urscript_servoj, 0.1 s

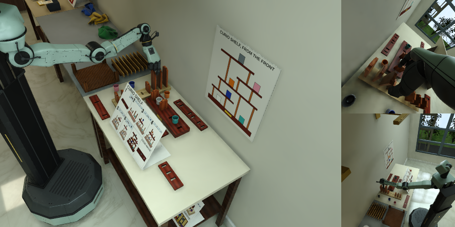R joints -58 62 39 -29 -104 93, 537 570 986, -11 10 -99, 75 -65 -14, 52, tips 20 8 149, 20 105 150, 8 52 89, -14 49 80. Torso joints 643. Base. Camera 1058 -843 2111, -18 67 -72, 95 30 4
servoj([-1.0200, 1.0861, 0.6774, -0.5131, -1.8164, 1.6226])
rq_move(141)
set_thumb([0.020, 0.008, 0.149])
set_index([0.020, 0.105, 0.150])
set_middle([0.008, 0.052, 0.089])
set_ring([-0.014, 0.049, 0.080])
set_torso([0.643])
set_base([0.000, 0.000, 0.0000])

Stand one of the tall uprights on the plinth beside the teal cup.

servoj([-1.0209, 1.0785, 0.6355, -0.5115, -1.7789, 1.6498])
rq_move(158)
set_thumb([0.020, 0.014, 0.149])
set_index([0.020, 0.099, 0.150])
set_middle([0.008, 0.053, 0.089])
set_base([0.000, 0.000, -0.0003])
